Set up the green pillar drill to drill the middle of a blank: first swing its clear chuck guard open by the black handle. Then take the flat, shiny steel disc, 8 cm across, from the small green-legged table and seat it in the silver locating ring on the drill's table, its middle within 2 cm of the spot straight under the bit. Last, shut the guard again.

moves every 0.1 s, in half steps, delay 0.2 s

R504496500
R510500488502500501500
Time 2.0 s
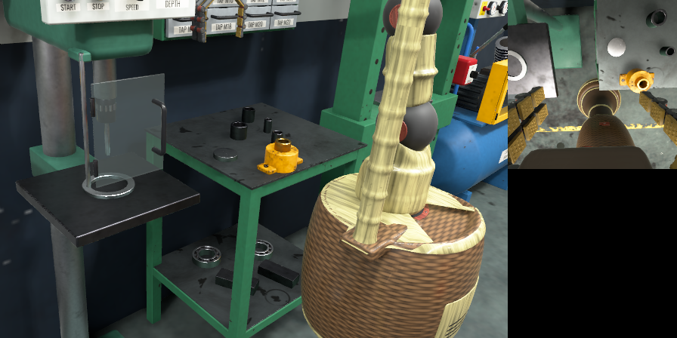C525 R481567591500600500572500570132e561480524

R521506468506502506500
R532512442510502511500
R541516422511504512494
R541520410513502513500
R535526408515500514491
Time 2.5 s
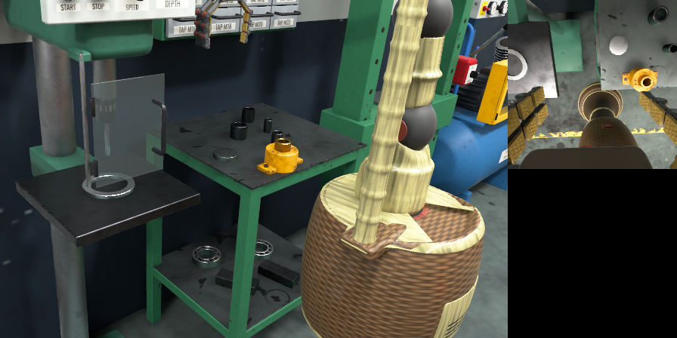C525 R486570582495600505572500569131e568478518

R528528409515500514500
R522528407513498513488
R514528407512496515500
R508530406512494515482
R499530405512492515500
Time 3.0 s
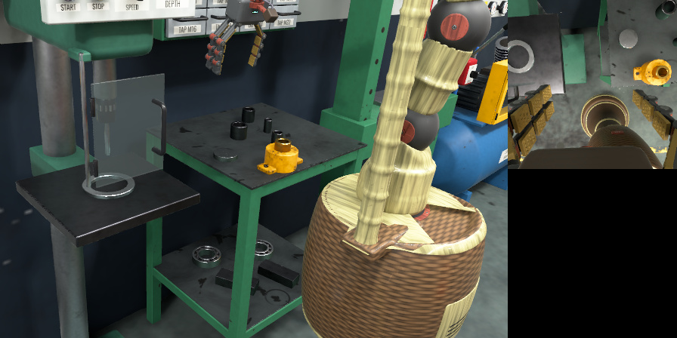C525 R492577557483597519573499569115e590475501

R489532405512490515479
R478532408512488515500
R470534410512486515473
R459534412509484515500
R452534415507482514471
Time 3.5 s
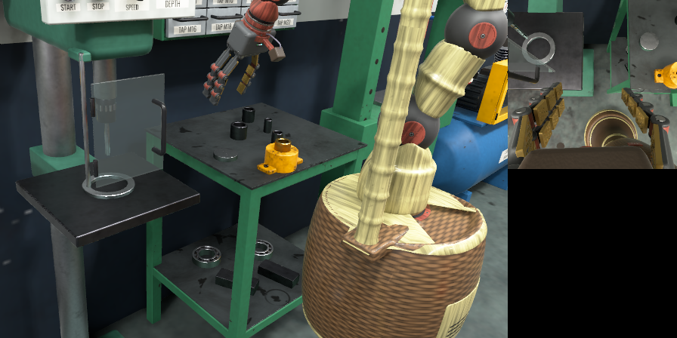C525 R489586533468590530567499574085e603477499

R448532422507482514500
R444530428506480513481
R448524440505482510500
R459518457502486508500
R473508476500492507500
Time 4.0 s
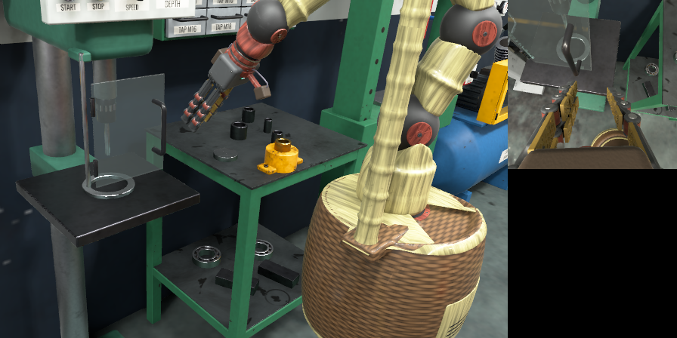C525 R475596512454583531555499584044e594479502

R491500492
hold
hold
hold
hold
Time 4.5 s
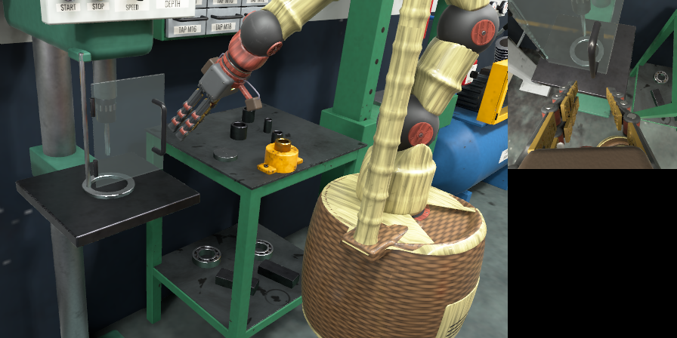C525 R470598507449581530551500586044e589480501

R502496501
R503494502
hold
R504494500
hold
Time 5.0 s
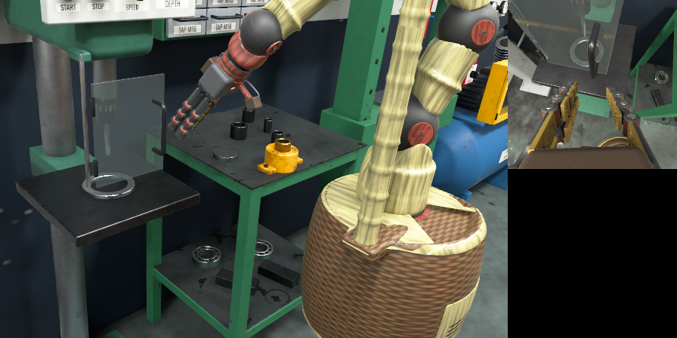C525 R470598507449581530551500586044e589480501

hold
R485510509
R467524522
R458532528
R457530527
R463524524
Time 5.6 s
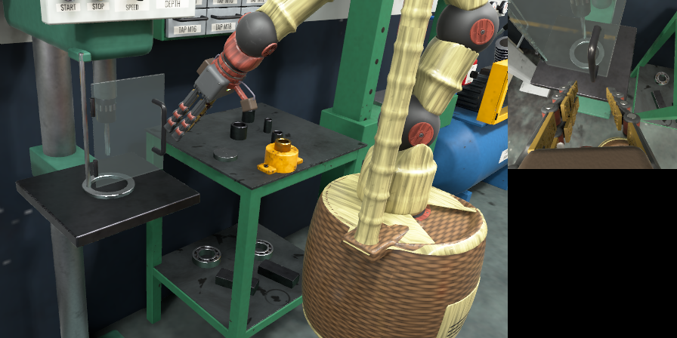C525 R467600509449581530551500586044e584481501

R473520520
R487508513
hold
hold
R503496499500500500460
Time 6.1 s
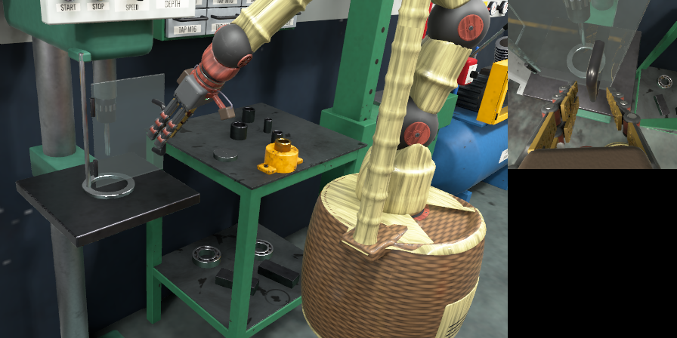C525 R457607515450581530551500586044e573483500

R503498499500500500460
R502498501500500500460
hold
hold
R504496500500500500460
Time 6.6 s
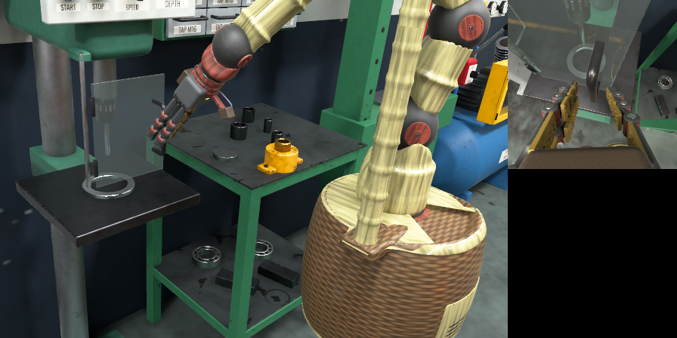C525 R457607515449581530551500586044e572484500

hold
hold
R503498499
hold
hold
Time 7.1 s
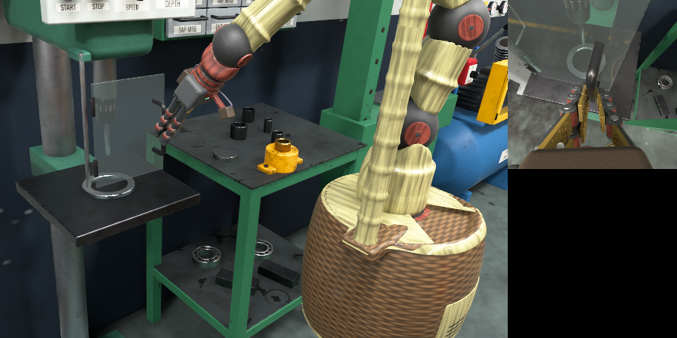C525 R457607515449581530551500586012e572483500

hold
hold
hold
R510496485502508501500
R517496470502518501500
